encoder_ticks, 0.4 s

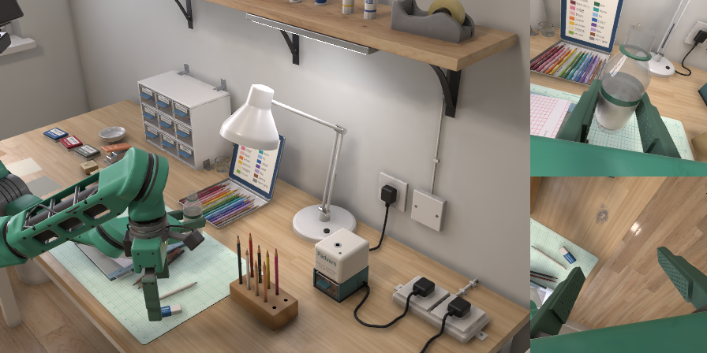R joints 2 -3 96 24 107 163 105, 502 -256 220, 0 0 -100, 0 -100 0, 104. L joints -34 -16 44 71 -42 -98 -73, 532 149 108, 69 67 -28, 69 -72 -1, 45. Torso joints 351. Base. Camera 693 -1122 956, 1 86 -50, 100 -3 -3
2074,2019,3143,2322,3263,3900,3237,104,1659,1865,2548,2859,1567,938,1214,45,351,0,0,2048

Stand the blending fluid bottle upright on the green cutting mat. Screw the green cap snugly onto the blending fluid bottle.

2074,2020,3143,2322,3264,3900,3237,104,1597,1955,2489,2755,1525,916,1320,43,351,0,0,2048
